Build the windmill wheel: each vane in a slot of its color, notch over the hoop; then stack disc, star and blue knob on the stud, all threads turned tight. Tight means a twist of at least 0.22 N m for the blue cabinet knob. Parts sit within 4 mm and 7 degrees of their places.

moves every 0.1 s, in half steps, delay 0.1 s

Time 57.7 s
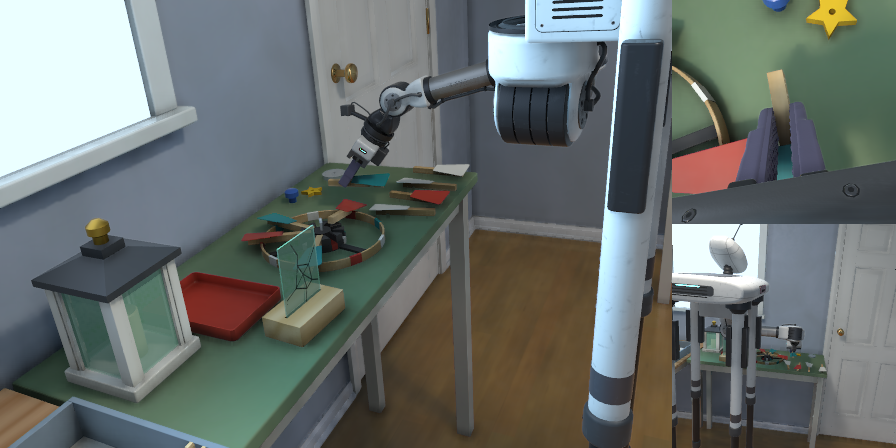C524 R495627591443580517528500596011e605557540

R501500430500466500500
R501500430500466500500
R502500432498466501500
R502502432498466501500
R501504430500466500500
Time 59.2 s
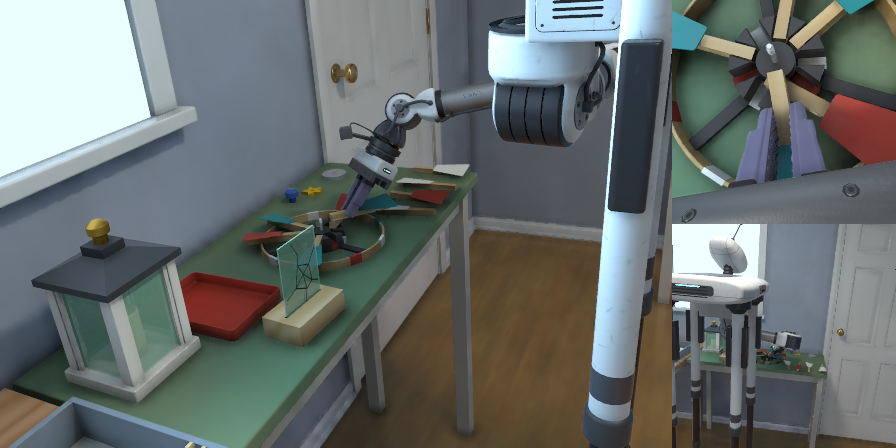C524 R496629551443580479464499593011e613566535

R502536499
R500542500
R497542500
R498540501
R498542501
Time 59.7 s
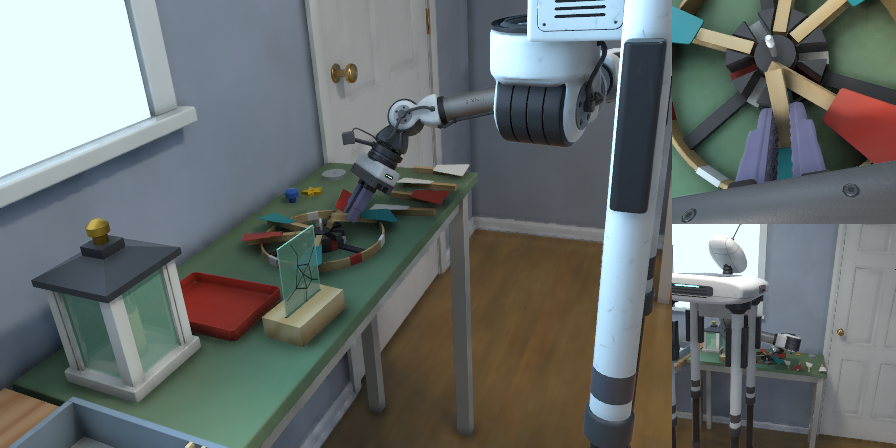C524 R496631551442579479464499593011e614569535

hold
hold
R497536500
R497532500
hold
R498532501500500493500
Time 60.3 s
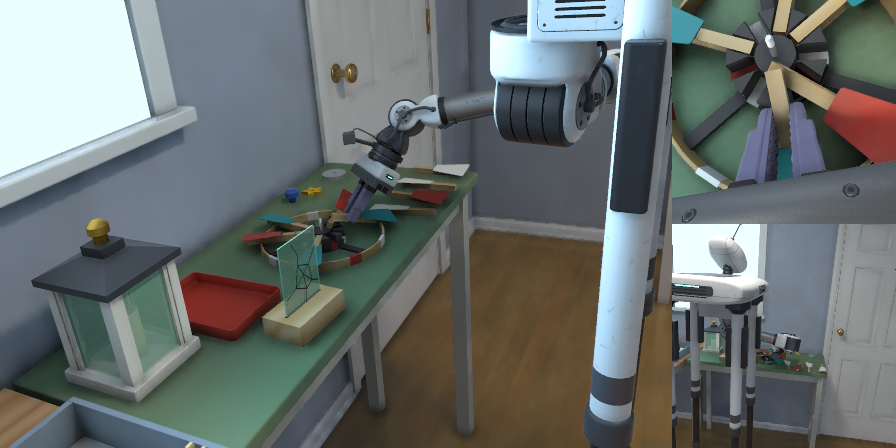C524 R496632551442578479464499593011e614569534

hold
hold
R496530501501500484500
R496530501505500476500
R496528501507500468500
R496526501507500465500
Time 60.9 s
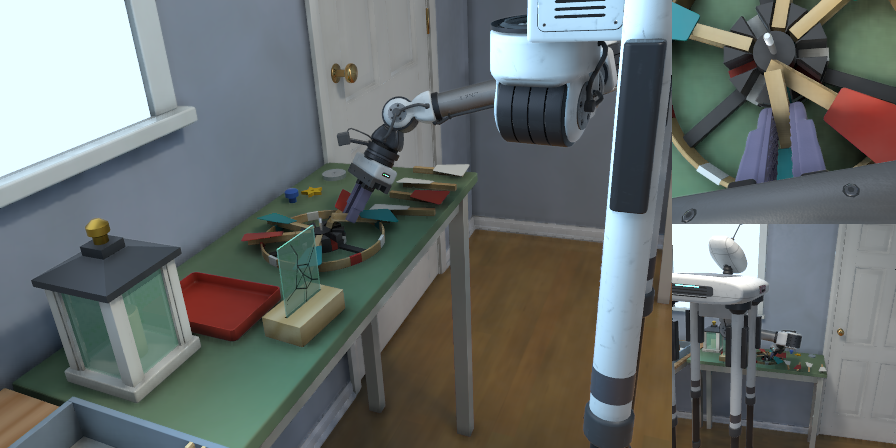C524 R496632551449583480464500593011e611565536

R494522502507500468500
R496520501506500474500
hold
R497518500501500492500
hold
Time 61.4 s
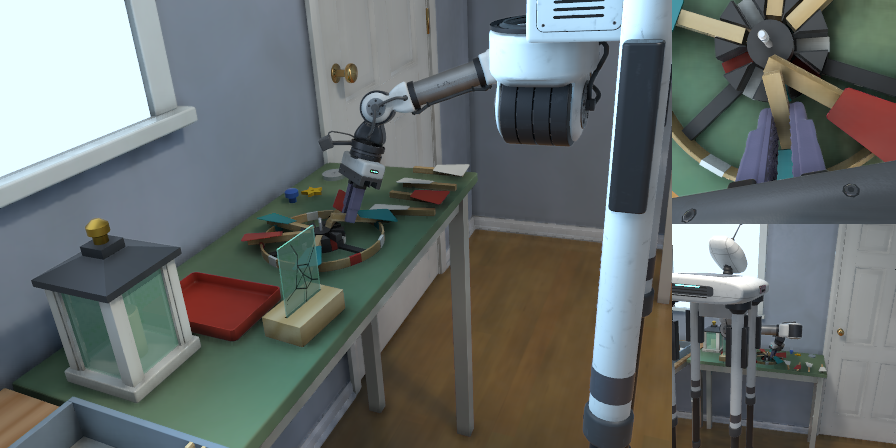C524 R496632551465592484463503593011e601554542

hold
hold
R497518500501502494500
R497520500504502485500
R497522500508502477500
R499526498511502470500
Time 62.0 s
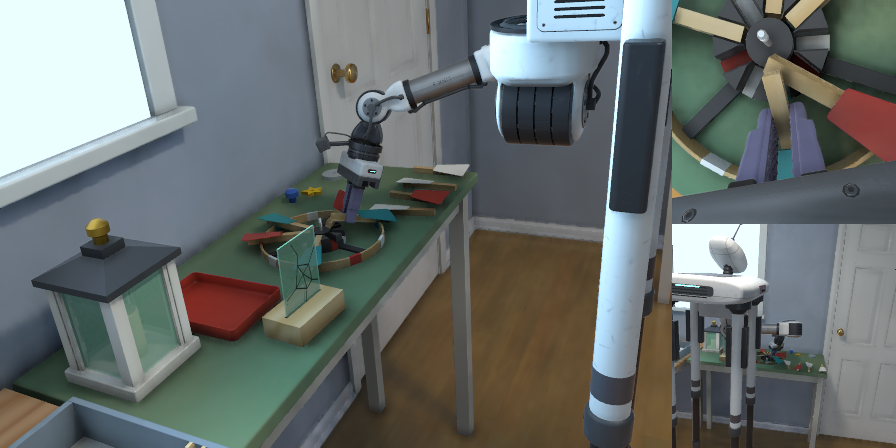C524 R496632551470594485464503593011e599552543

R499528498511502467500
R499536498507502475500
R499544498504502485500
R499550498
R499556498498500494500
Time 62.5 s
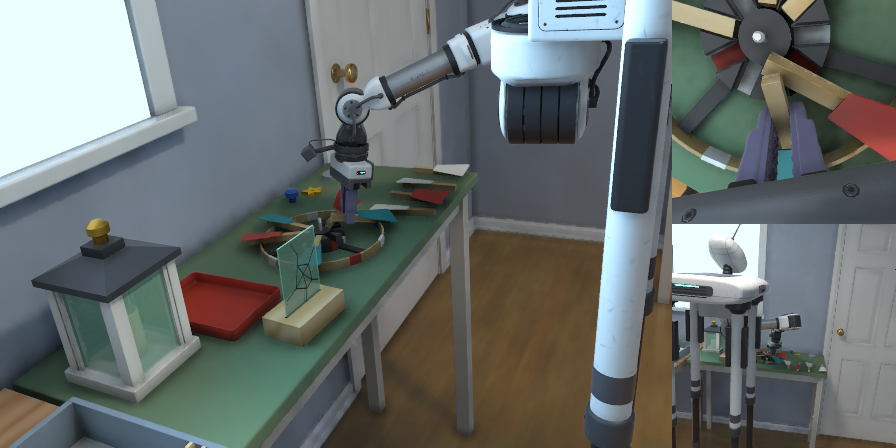C524 R496633551487599494465501594011e588544545

R497504502500500500500
hold
R495496504
hold
hold
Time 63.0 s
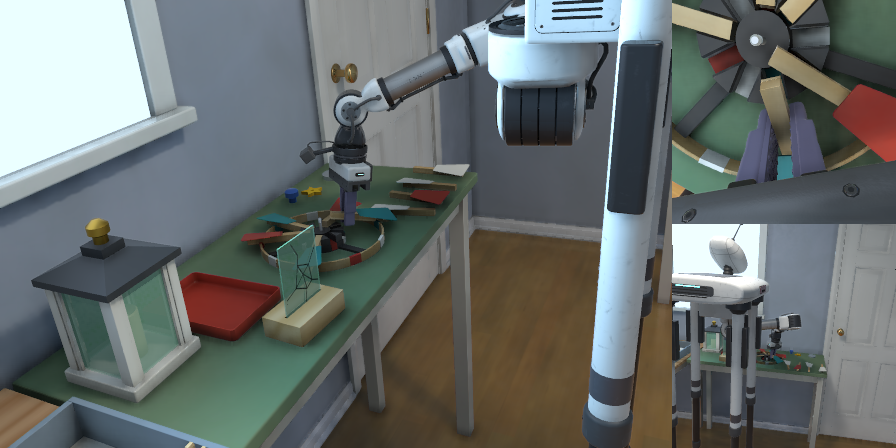C524 R495634551487599494465501594011e587544545

R498496501
R500492500
R500492500
hold
hold
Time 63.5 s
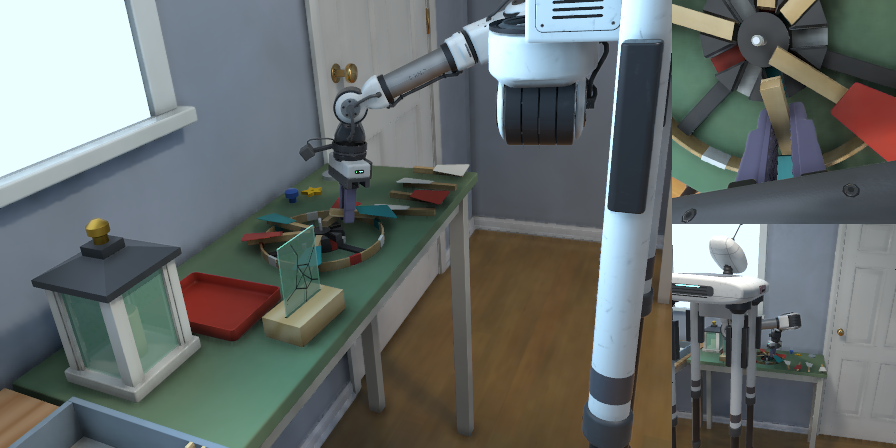C524 R495632551487599494465501594011e587543545

hold
R503504500503500490500
R504506499505500479500
R504506499509498471500
R504506499511498467500
R504506499511498470500
